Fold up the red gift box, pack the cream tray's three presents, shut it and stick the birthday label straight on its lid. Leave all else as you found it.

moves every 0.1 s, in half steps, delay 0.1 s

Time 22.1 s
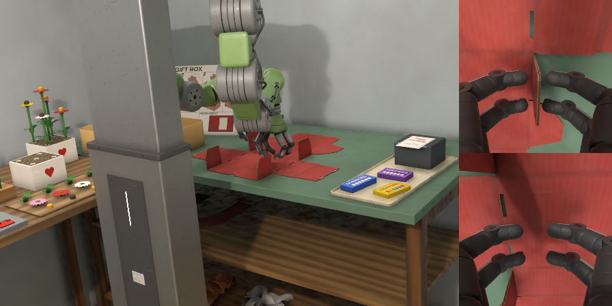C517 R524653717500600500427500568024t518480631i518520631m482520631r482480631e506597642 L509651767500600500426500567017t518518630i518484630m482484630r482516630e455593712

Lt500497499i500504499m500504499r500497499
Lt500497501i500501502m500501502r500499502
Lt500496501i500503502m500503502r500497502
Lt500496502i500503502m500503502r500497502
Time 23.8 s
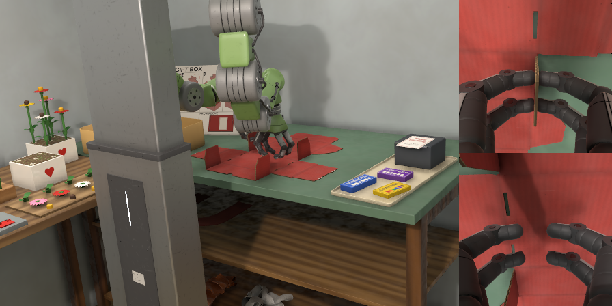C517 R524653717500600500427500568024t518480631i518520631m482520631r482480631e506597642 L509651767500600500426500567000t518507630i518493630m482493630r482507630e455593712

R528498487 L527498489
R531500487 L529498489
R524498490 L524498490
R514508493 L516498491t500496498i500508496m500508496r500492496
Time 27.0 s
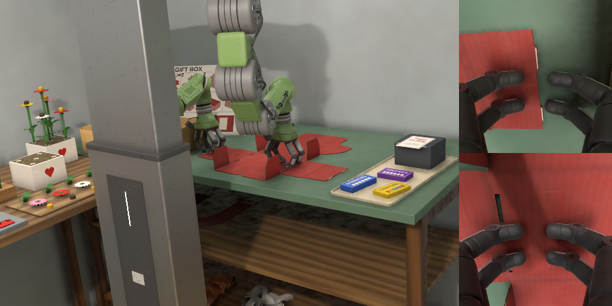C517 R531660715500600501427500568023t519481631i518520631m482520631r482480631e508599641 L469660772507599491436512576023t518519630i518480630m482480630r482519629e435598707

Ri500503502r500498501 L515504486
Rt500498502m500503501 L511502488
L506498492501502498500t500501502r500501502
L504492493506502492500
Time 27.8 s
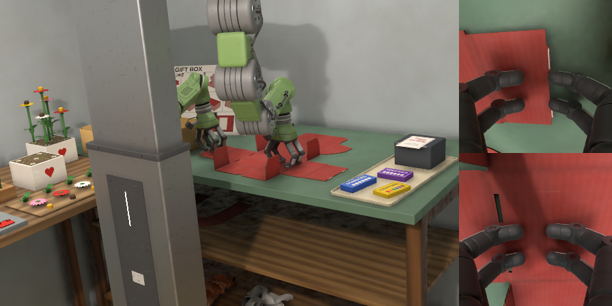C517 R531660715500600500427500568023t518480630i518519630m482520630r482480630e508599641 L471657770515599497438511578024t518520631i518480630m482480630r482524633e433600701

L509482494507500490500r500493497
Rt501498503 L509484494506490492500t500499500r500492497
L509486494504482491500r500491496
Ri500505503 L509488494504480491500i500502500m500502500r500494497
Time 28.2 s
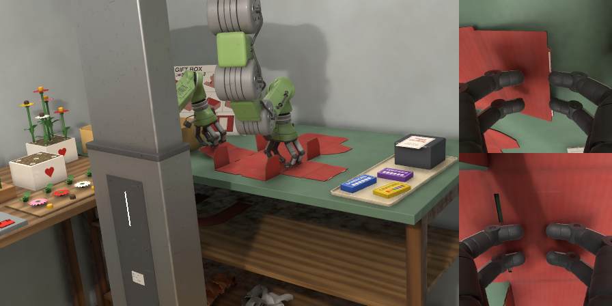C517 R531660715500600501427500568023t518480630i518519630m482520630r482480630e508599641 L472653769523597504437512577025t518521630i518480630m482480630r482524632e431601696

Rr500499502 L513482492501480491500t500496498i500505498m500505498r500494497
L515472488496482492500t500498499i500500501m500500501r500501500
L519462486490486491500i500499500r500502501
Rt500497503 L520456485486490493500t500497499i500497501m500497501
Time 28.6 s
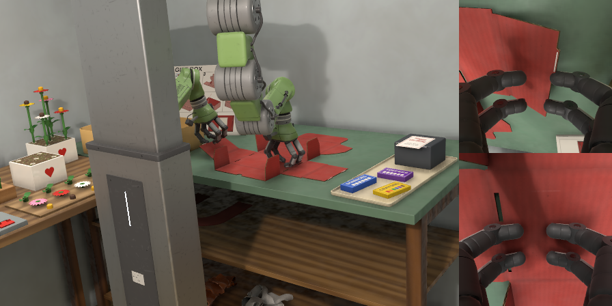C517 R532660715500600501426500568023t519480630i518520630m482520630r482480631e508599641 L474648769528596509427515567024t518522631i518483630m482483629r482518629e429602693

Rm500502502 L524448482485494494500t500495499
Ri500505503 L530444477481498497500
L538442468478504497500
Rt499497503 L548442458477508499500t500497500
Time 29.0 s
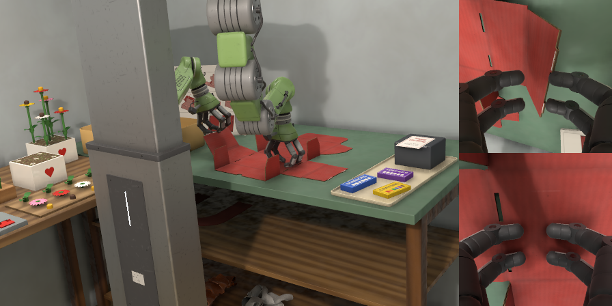C517 R532660715500600501426500568023t519480630i518520630m482520631r482480631e508599641 L478638765532595499425526561024t518520630i518480630m482480631r482520630e431599697

L557446447480510501500
L568456439483512503500
L571472434485512504500
L573488431488512507500
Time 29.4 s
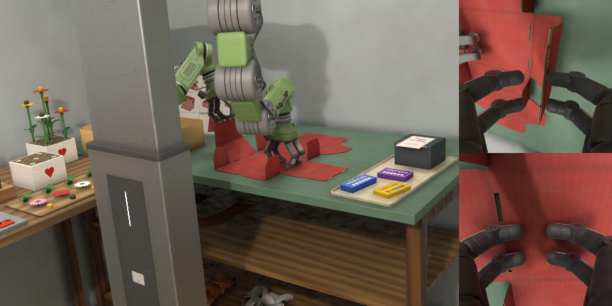C517 R532660715500600501427500568023t518480630i518520630m482520631r482480631e508599641 L490626753530594483429534562022t518518630i518480630m482480631r482520630e436593701

L570504436491508506500t500501500
Ri500506503 L560518447
Rt500496503 L539508464502500504500
L509474490510500509500t500501501
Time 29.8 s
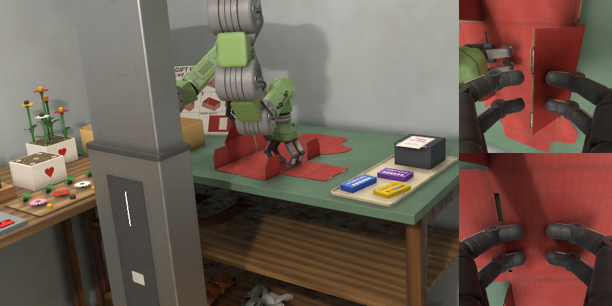C517 R532660715500600501427500568023t518480630i518520630m482520631r482480631e508599641 L505626739525594476431535564022t518518630i518480630m482480631r482520630e442593700

L494450506516500516500
L494448506519500522500t500501500
Rt501496503 L499460502517502518500
L502480501509502511500
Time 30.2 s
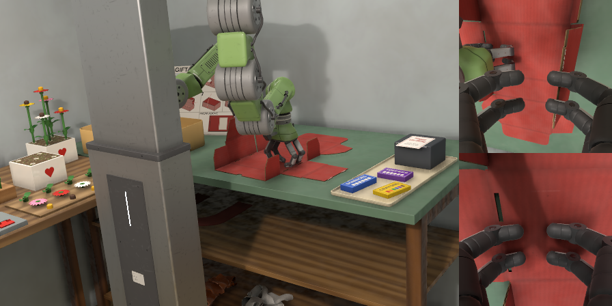C517 R532660715500600501427500568024t518480630i518520630m482520631r482480631e508599641 L505618739513598486428519567024t518520631i518480630m482480631r482520630e445586699

Rm500501502 L502494501502500504500
Rr500498502
hold
hold
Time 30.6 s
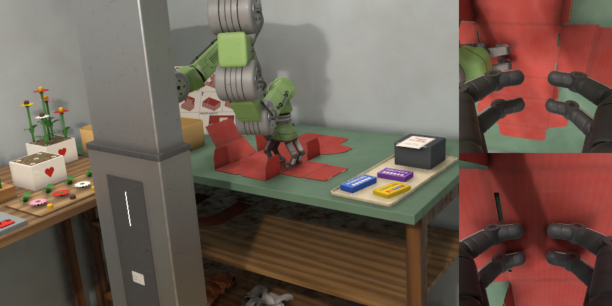C517 R532660715500600501426500568024t519480631i518520630m482520631r482480631e508599641 L505616739509599490428513568024t518520630i518480630m482480631r482520630e446582698

hold
Rt500497503 L500502500
Ri500505504 L502502501
hold
Rt499497503 L500500500
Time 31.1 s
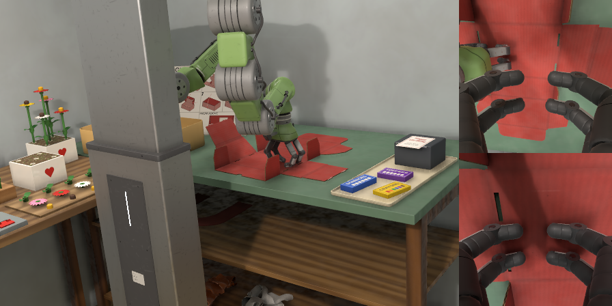C517 R532660715500600501426500568025t519480631i518520631m482520631r482480631e508599641 L505616739509599490428513568024t518520630i518480630m482480631r482520630e446583698

hold
R497514493m500502501 L500502500500502500500t500502500i500498500m500498500r500502500
R502492489501498503500i500505503 L503518499503524499500t500508500i500492500m500492500r500508500
R508464484502496504500t500497502 L508536498506548499500t500502500i500498500m500498500r500502500
R522446474503494502500t500500499i500501500m500500499r500500499 L509542497506558499500t500506500i500494500m500494500r500506500
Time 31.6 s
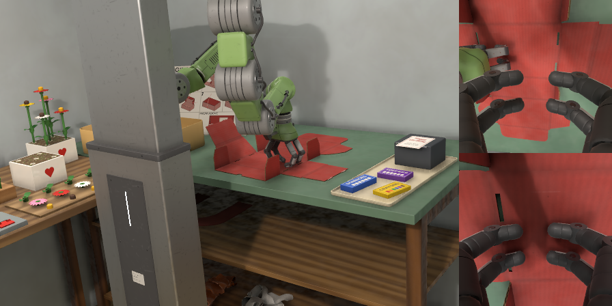C517 R532659714499600500426499567029t518478633i518523633m482521632r482479632e508599641 L506618739508599490433513573028t518522631i518478631m482478631r482522631e446583698

R536450461503494502500t501502498i500497498m500499499r500501499 L507542493506560499500t500501500i500499500m500499500r500501500
R547466448504496505500i500496497r500501498 L506542494507560500500t500507501i500493500m500493500r500506500
R560476437502496504500t500502499i500496498r500501499 L506544494507560500500t500501500i500499500m500499500r500501500
R566482434502494504500 L505546496506560499500t500505500i500494500m500494500r500506500
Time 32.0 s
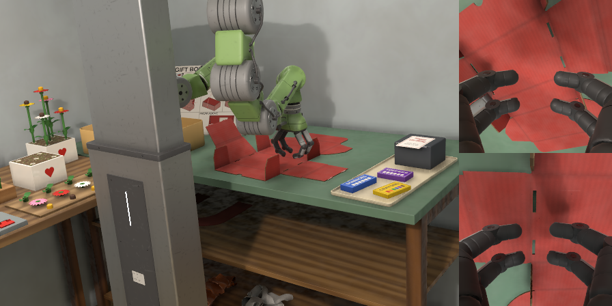C517 R539649707496600504424495564028t519479631i518522632m482521631r482479631e509597635 L508628739504600492472509596038t518527631i518473631m482473631r482527631e447587698

R569486433502494504500 L504548498506558499500t500506505i500491508m500491508r500510508
R569486433502496504500 L503548499506558499500t500511512i500485515m500485515r500515515
R568484432502496504500 L501548498507560497500t500515515i500489513m500489513r500511513
R569486431501496503500 L499548497508560498500i500490509m500490509r500510509
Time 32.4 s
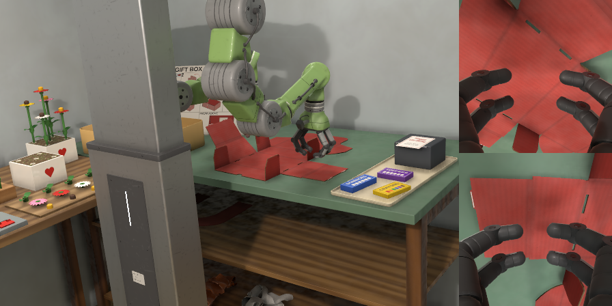C517 R554646692493600506422490561024t518480631i518520631m482521631r482480631e511596629 L509638739501600494518506598056t518535636i518463638m482463638r482537638e447589697

R564490434501496503500 L497548498507556500500t500507505i500495503m500495503
R541518458 L497548498506548499500
R515550486 L498548499504540498500
R501562498 L498546499503528499500
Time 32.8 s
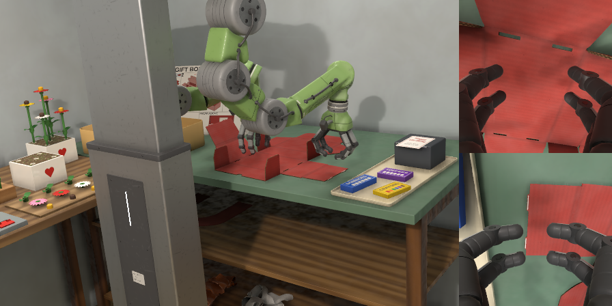C517 R567645679489599508420487559024t518480631i518520631m482521631r482480631e514595627 L509649738500600499557501582077t518547647i518453646m482453646r482547647e446592695

R497554501501500498500 L498542499503514499500
R497546501 L498528499501506498500
R497538501 Lr500501500
R499524502 Li500502501
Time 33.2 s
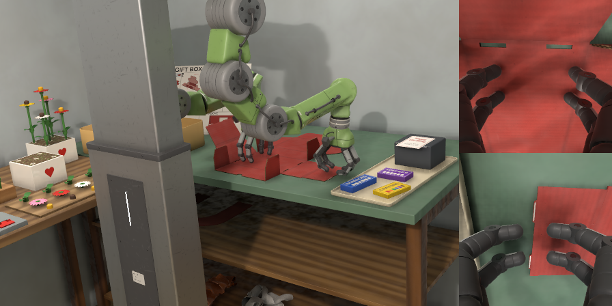C517 R567658679490599508420487559024t518480631i518520631m482521631r482480631e513599627 L509656739501600500569499573079t518547647i518452646m482452646r482547646e446594695

R498508503 Lm500501501
R490504508
R484504513 Li500502502
R487502513 Li500503502m500502502
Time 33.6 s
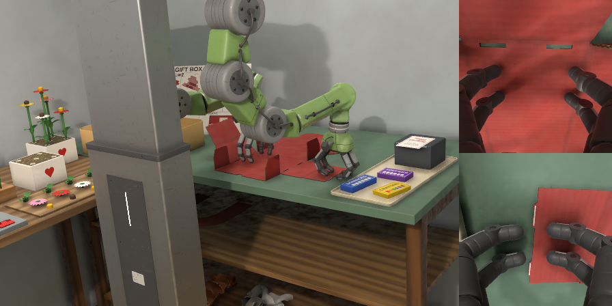C517 R566660679491599508420488559023t518480630i518520631m482521631r482480630e513600627 L509656739501600500569500573079t518547647i518452646m482452646r482547646e446594695

R491498506r500499501
R495492504507498497500t501499501 Lr500501501
R496486502513498492500 Lm500503501
R496480502515498488500 Li500504501
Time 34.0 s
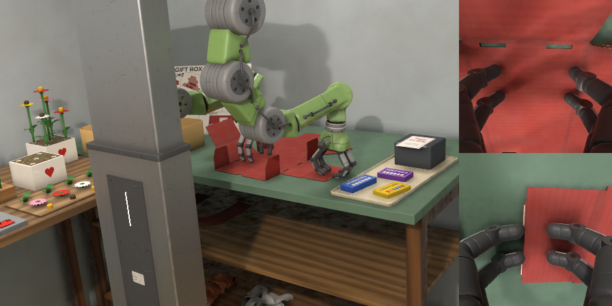C517 R565660681491599509420488558024t518480631i518520631m482521631r482478631e511600626 L510655739500600499569501573079t518547647i518451647m482452647r482546646e447594695

R495478504515498488500r500502500
R494480506513498492500t499500500r500503499 Li500505501
R493482507512498493500 Lr500501501
R494484508511506495500r500505498
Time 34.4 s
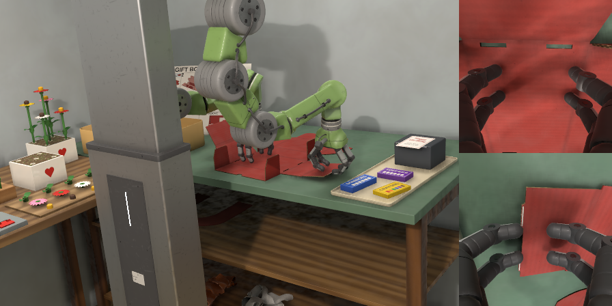C517 R564655682499598520418488556024t519479631i518520631m482521631r482477632e506601621 L509655739500600499569500573079t518547647i518452647m482452647r482547646e447594695

R496486507509516497500t500501500 Lm500503501
R496486507508520496500r500506498 Li500505501
R497486508508520498500r500501499 Lm500504500
R493478510508518503500t500503499r500499500
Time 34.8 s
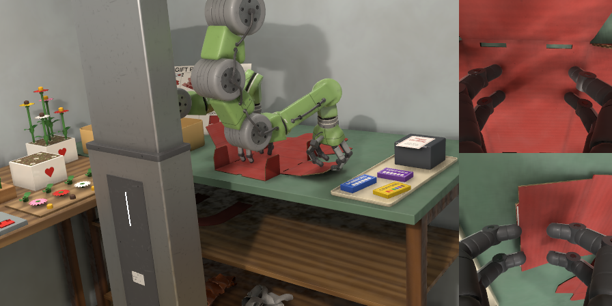C517 R564652683505596527423487563026t518478632i518520631m482521631r482481631e502601618 L509655739500600500569500573079t518547647i518452647m482452647r482547647e446594695

R488468514509516508500t500504498
R484460516507512512500t500505498 Li500505501
R482454519504510515500
R476448525502504518500t500506498 Li500506501
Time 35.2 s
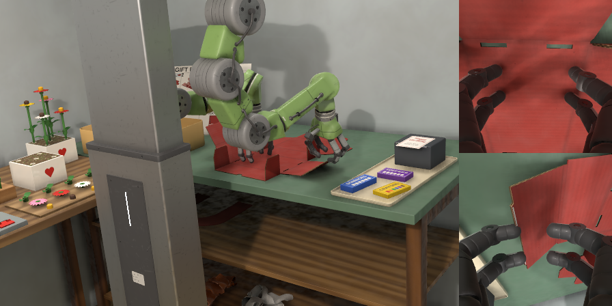C517 R562644685505595532431480570026t518478631i518520631m482521631r482480630e502601618 L509655739500600500569500573078t518547647i518452647m482453647r482547647e446594695

R470442530501498520500t500505498
R460442538500494522500t500504498
R450444548499492523500
R440454556497488519500
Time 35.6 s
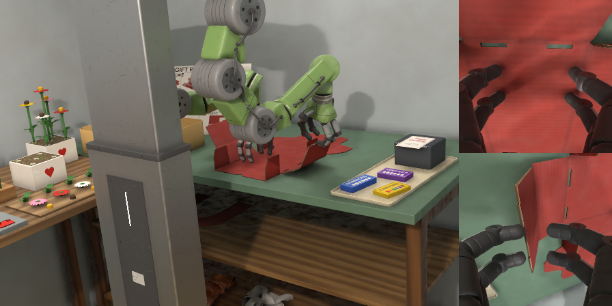C517 R555632691491594533435470569022t518482630i518520631m482521631r482480631e507598622 L509655739500600500569500573078t518547647i518452647m482453647r482547647e446594695

R433464563494486515500t500501500
R427480569492488512500t500500501
R427496569493490510500t500499501
R437512561496494507500
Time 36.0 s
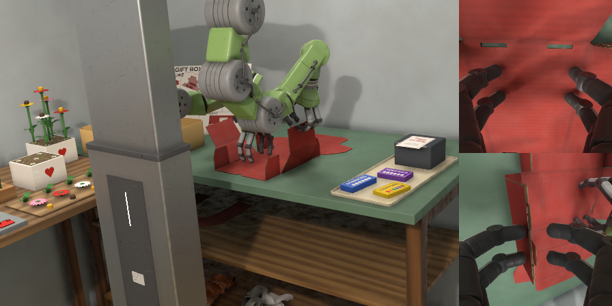C517 R540624705477594527433465565021t518483629i518520631m482521631r482480631e511594631 L509655739500600500569500573078t518547647i518452647m482453647r482547647e446594695

R450518548t500498501
R475492522494500494500
R503460499486500485500t500498501
R509448494480500479500 Li500507501
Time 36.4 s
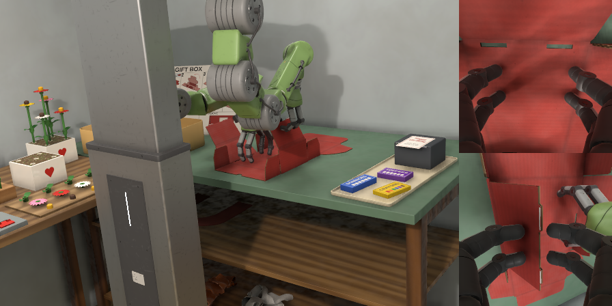C517 R530625714476594522431467565023t518481630i518520631m482521631r482480631e511593637 L509655739500600500569500573078t518547647i518452647m482453647r482547647e446594695

R502452494481500478500
R486472471494502477500
R470494441507502478500
R466510426515500478500
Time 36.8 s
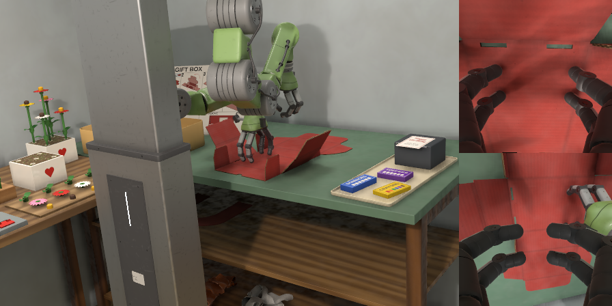C517 R530616711492599512428486568024t518480631i518520631m482521631r482480631e509586638 L509655739500600500569500573079t518547647i518452646m482453647r482547647e446594695

R468520425516500480500 Li500508501
R474530432515502478500
R478540439513502480500m500499500
R490548457515502481500 Lr500499500
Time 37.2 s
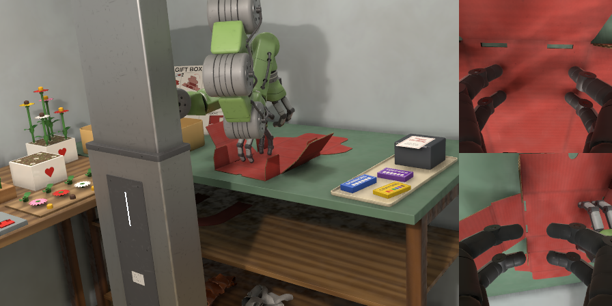C517 R523619695509597524426490567024t518480631i518520631m482521631r482480631e500596615 L509655739500600500569500573078t518547647i518453646m482454646r482548647e446594695

R501552477516502480500i500499500
R513556499515500478500t500501500m500499500r500501500 Lm500502501
R520558516513500480500
R515538517511500488500
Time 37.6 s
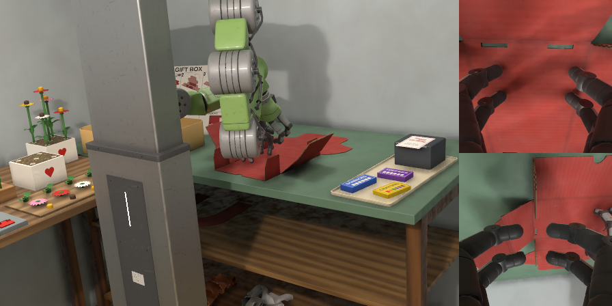C517 R523630689524590535426494567023t518480631i518519631m482520631r482480631e497601597 L509655739500600500569500573078t518547647i518453646m482454646r482548646e446594695

R506514509
Lr500498501
Lm500502501
Lm500501501
hold
